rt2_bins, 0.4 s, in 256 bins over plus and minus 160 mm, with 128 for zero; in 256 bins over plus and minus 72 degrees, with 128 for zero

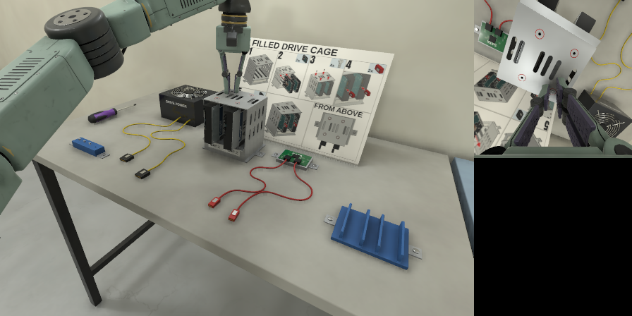R 865 -36 165, 0 0 -100, -35 94 0, 12. Base. Camera 202 -330 368, 80 32 -51, 40 -92 4

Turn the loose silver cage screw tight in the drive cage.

0 132 125 128 128 128 212 229 128 128 128
